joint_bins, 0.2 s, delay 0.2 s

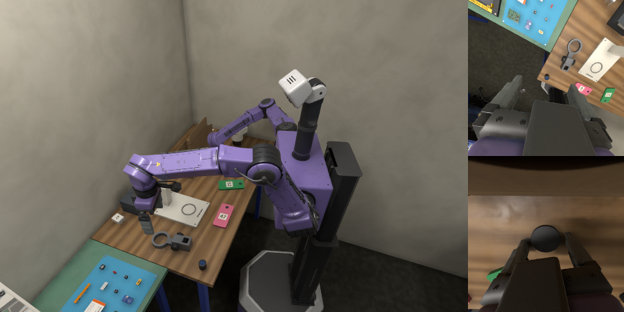R joints 76 80 82 114 -81 -81 66, 433 -366 13, 7 -1 -100, -10 -100 0, 76. L joints 157 5 1 79 23 -93 28, 544 274 360, 0 0 -100, 0 -100 0, 94. Torso joints 739. Base. Camera 262 822 1084, 4 -77 -63, -100 -6 2

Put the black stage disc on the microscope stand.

128 128 128 128 128 127 128 125 128 128 128 128 128 128 128 255 128 128 128 128
